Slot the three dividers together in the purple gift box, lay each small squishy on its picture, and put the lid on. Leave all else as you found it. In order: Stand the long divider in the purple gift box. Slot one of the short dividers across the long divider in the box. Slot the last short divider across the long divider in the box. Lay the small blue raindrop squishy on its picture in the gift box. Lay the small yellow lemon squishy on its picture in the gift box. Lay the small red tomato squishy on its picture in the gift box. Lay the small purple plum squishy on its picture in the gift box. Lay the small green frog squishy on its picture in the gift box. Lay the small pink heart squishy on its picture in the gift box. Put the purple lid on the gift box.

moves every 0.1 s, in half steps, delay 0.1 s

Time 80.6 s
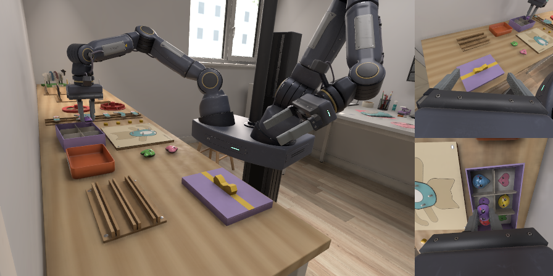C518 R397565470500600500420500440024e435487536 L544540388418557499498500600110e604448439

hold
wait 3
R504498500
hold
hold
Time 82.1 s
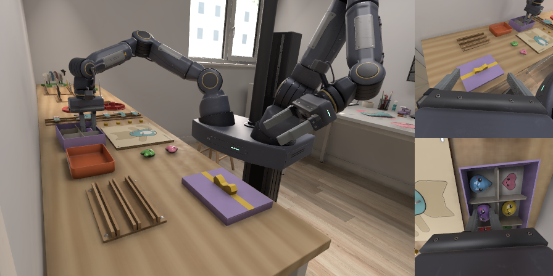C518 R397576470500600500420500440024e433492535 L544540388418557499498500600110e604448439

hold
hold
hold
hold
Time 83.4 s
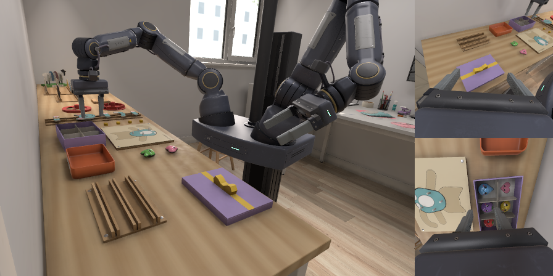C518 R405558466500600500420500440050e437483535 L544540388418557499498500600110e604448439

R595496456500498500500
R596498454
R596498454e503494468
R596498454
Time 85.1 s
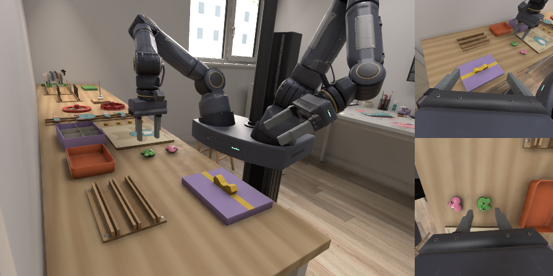C518 R460567439500600500422500437050e441480509 L544540388418557499498500600110e604448439

hold
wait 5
R499510502500496500500
R499522502500492500500
R499540502500490500500
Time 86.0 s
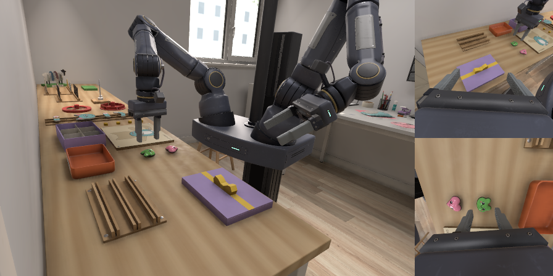C518 R459569439500600500424500436050e440481509 L544540388418557499498500600110e604448439

R501552503500490500500
R501548503
R500532500498498499475
R500516500
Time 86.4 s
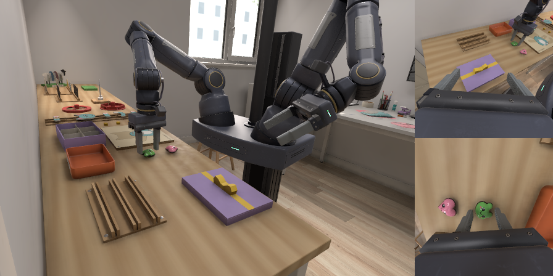C518 R459579439500600500427500432050e438486506 L544540388418557499498500600110e604448439

R501506503
hold
hold
hold
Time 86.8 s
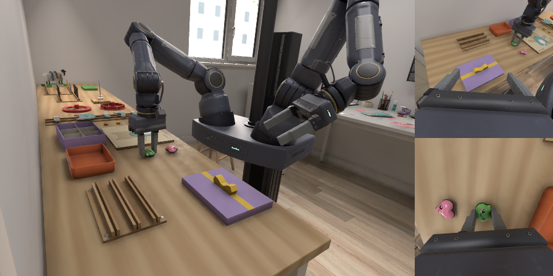C518 R459580439500600500427500431028e437487506 L544540388418557499498500600110e604448439

hold
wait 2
R499484502
R499466502
R501444503
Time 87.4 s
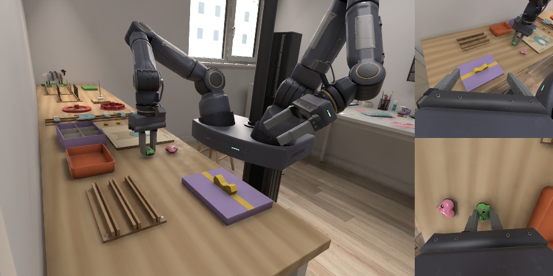C518 R459578439501600500427500431025e438486506 L544540388418557499498500600110e604448439

R498424504
R483412508e515468532
R465414516502502501500e511472541
R438440528
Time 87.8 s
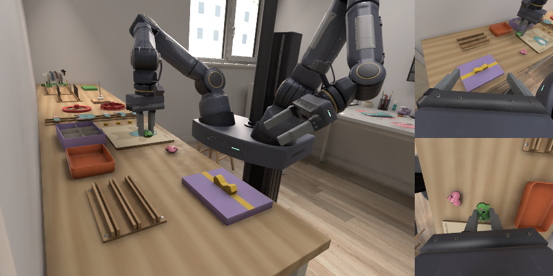C518 R457561440500600500427500432025e441479512 L544540388418557499498500600110e604448439

R417468536500504500500
R404488542
R404496542500504500500
R400500542
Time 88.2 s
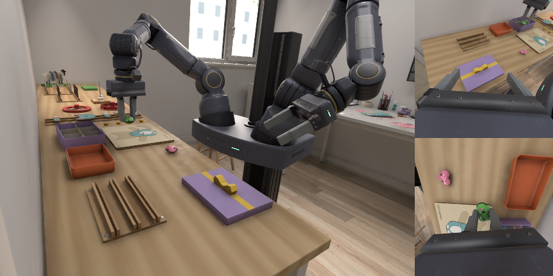C518 R438555448500600500425500433025e441477522 L544540388418557499498500600110e604448439

R402500541500504500500
R401500543500504500500
R402500541501504503500
R402500541501504503500
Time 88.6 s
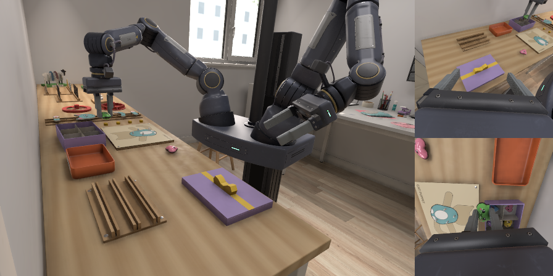C518 R416555456501600500423500436025e439480529 L544540388418557499498500600110e604448439

R405498540500504500500
R404498542500504500500
R404500542499504502500
R401502543499504502500
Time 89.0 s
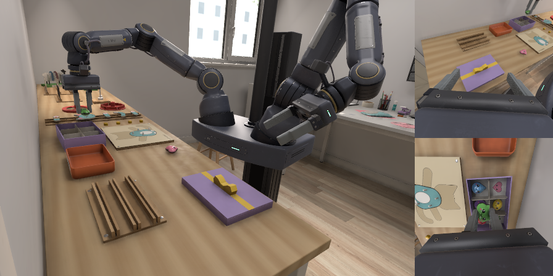C518 R395555465501600500422501438025e436485531 L544540388418557499498500600110e604448439

R407508539501504503500
R428528530
R457544519500502500500
R481540509
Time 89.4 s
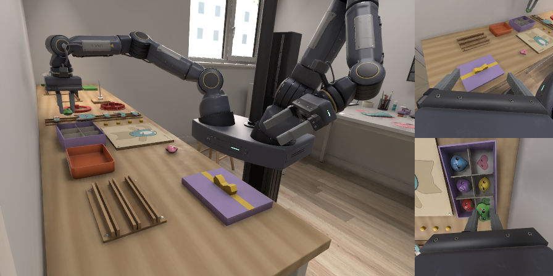C518 R376560473500600500420500440025e431493529 L544540388418557499498500600110e604448439

R495528502
R502516501
hold
hold
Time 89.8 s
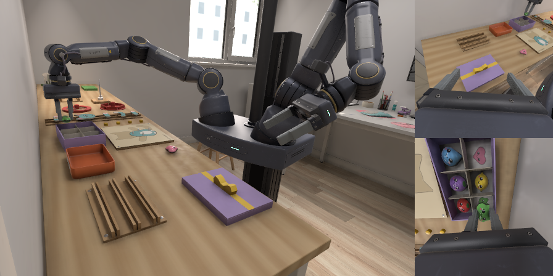C518 R375565473501600500420500440025e430498528 L544540388418557499498500600110e604448439

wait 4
R503498499
hold
hold
R502498501
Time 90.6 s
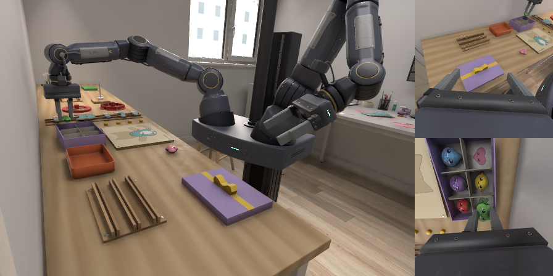C518 R375565473500600500420500440025e430497528 L544540388418557499498500600110e604448439

hold
R502500501
R502510501
R501524503
R501538503
R502546501
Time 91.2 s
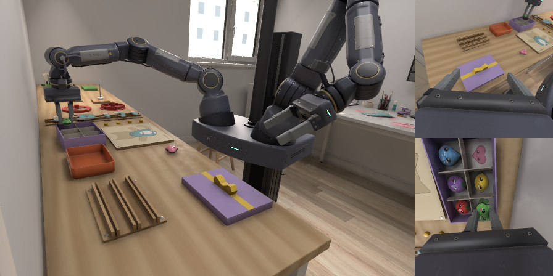C518 R375569473500600500420500440025e429499529 L544540388418557499498500600110e604448439

R502542501
R502528501499500502514
R502514501
R501504503
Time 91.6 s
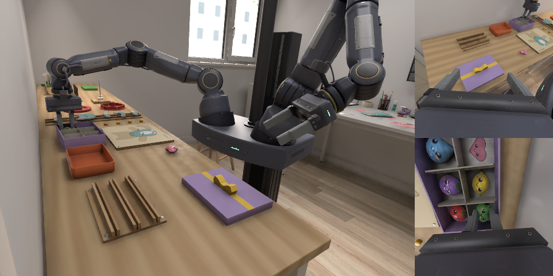C518 R375577473500600500420500440025e428502529 L544540388418557499498500600110e604448439

hold
hold
hold
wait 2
R503484499
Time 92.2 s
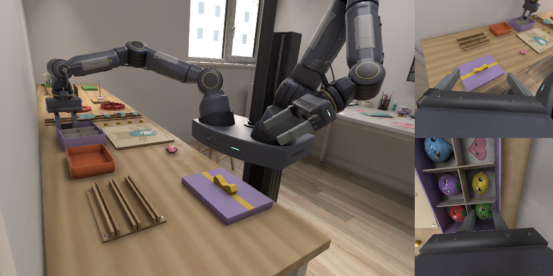C518 R375578473500600500420500440039e428503529 L544540388418557499498500600110e604448439

R503466499
R502442501
R509424499500500500511
R531416494
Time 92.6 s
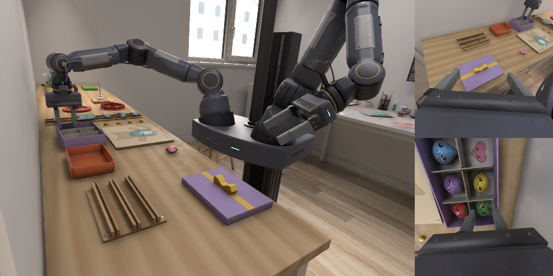C518 R375571473500600500420500440039e429500529 L544540388418557499498500600110e604448439

R557426489
R582452485
R599478481
R604496479501502498500
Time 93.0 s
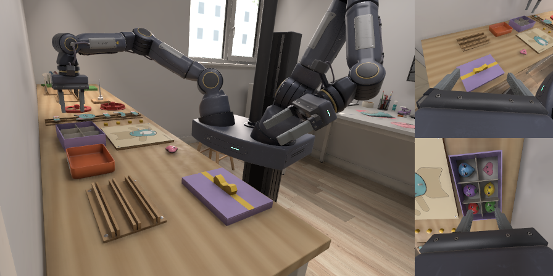C518 R386556471499600500420499440050e434488533 L544540388418557499498500600110e604448439

R607498478
R607498478
R605498477498502499500
R605498477
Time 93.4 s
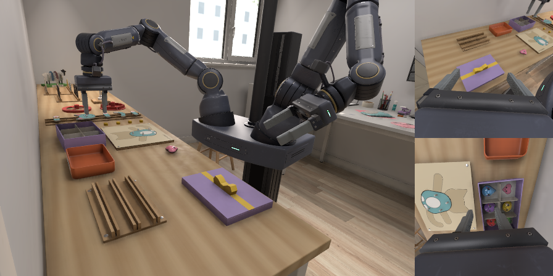C518 R409555466500600500419500441050e440479536 L544540388418557499498500600110e604448439

R607498478
R604500479501502498500
R605500477
R604498479e510486481
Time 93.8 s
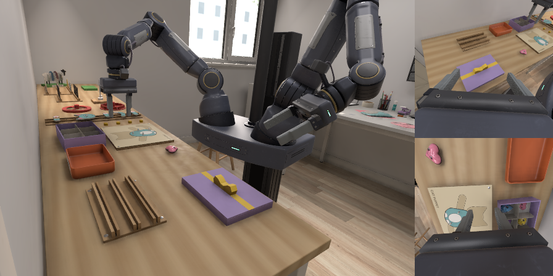C518 R433555461500600500418500442050e445473535 L544540388418557499498500600110e604448439

R606498480e508488475
R603498479500502500500e509488469
R605498477
R604504479
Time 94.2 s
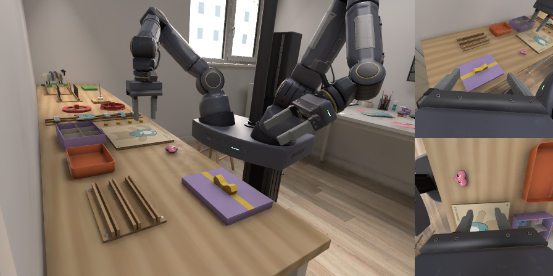C518 R456555456500600500418500443050e447469529 L544540388418557499498500600110e604448439

R597512481
R572532485499502497500
R544550493
R520548498
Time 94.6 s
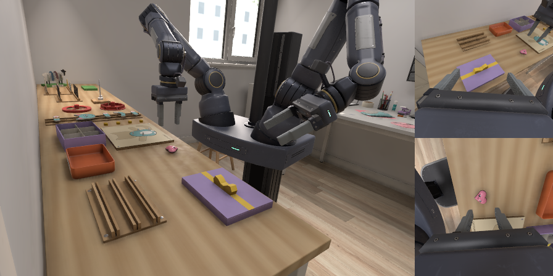C518 R476559452500600500417500444050e448469518 L544540388418557499498500600110e604448439

R506532501
R501516503
hold
hold
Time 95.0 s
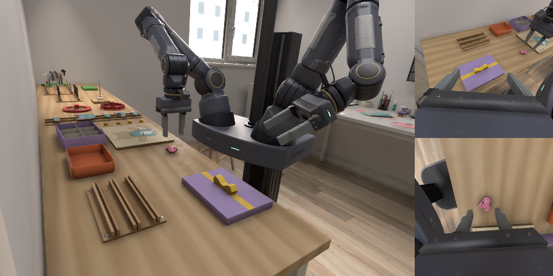C518 R479567451500600500417500444050e446472513 L544540388418557499498500600110e604448439

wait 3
R499500502
hold
R499500502
hold
hold
R499512502
R499526502
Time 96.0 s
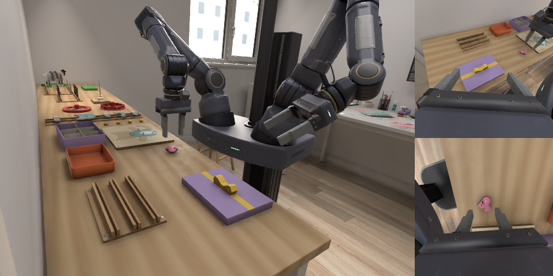C518 R478567451500600500417500444050e446472513 L544540388418557499498500600110e604448439

R500542500
R500552500
R502544501
R501530503499500502475
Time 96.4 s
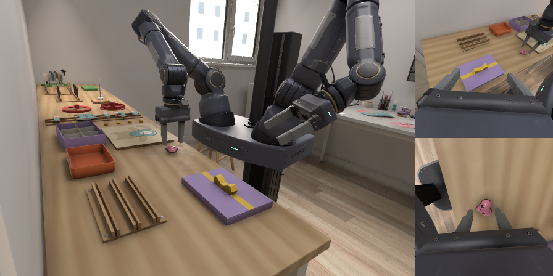C518 R478576451501600500417501444050e444476509 L544540388418557499498500600110e604448439

R501514503
R499504502
R500500500
hold
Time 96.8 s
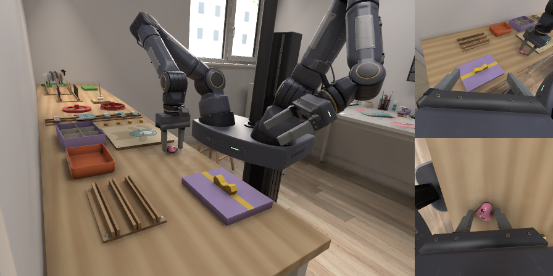C518 R478580451500600500417500444049e443478506 L544540388418557499498500600110e604448439

hold
hold
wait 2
R501484503
R501464503
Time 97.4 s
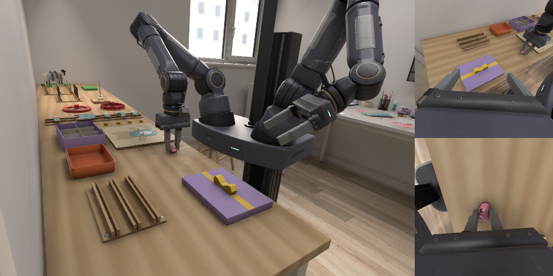C518 R478580451500600500417500444025e443478506 L544540388418557499498500600110e604448439

R499440502e509476530
R496420500
R478414501
R454414500
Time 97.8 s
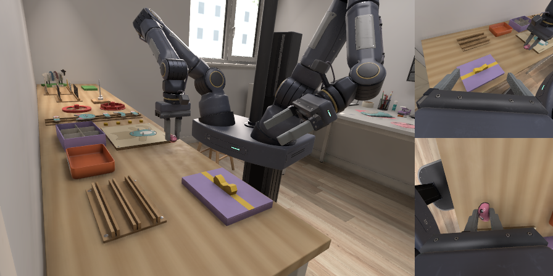C518 R478568451500600500417500444025e445473512 L544540388418557499498500600110e604447439

R426444499500498500500
R402474500
R390494499
R388500498500498500500
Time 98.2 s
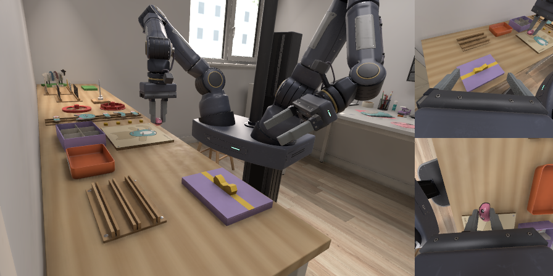C518 R463555450500600499418500443025e447470523 L544540388418557499498500600110e604447439

R390500499
R392498499502498501500
R390500499
R390500497499498502500
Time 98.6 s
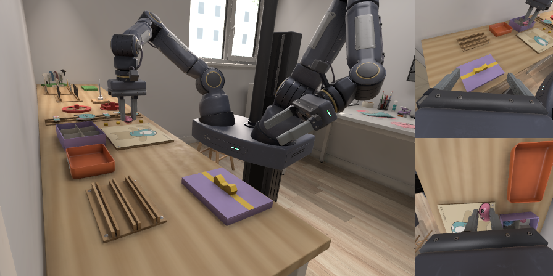C518 R438555450501600500419501442025e442475525 L544540388418557499498500600110e604447439

R392500498
R394500498
R392500498499498502500
R397506497
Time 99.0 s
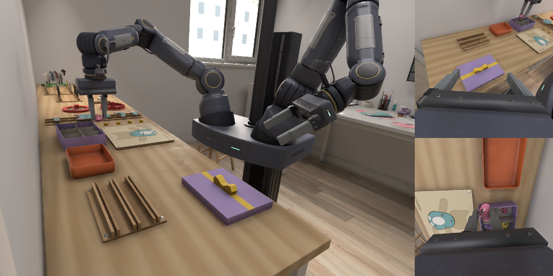C518 R413555449500600500419500441025e437483523 L544540388418557499498500600110e604447439

R418524498
R442540497
R470540500
R491532501
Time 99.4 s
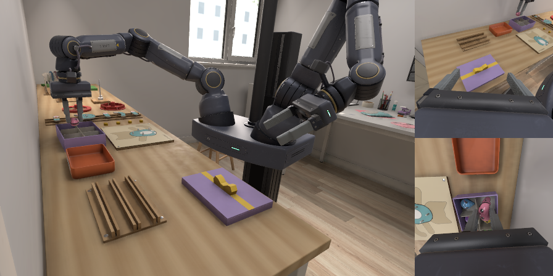C518 R395561448500600500420500440025e432492517 L544540388418557499498500600110e604447439

R502516501500498500500
hold
hold
hold
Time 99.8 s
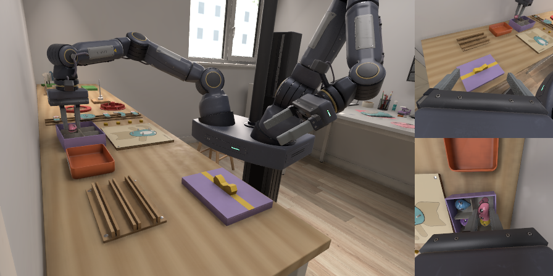C518 R393565448500600500420500440025e431495516 L544540388418557499498500600110e604447439

hold
hold
R503498499
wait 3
R502512501
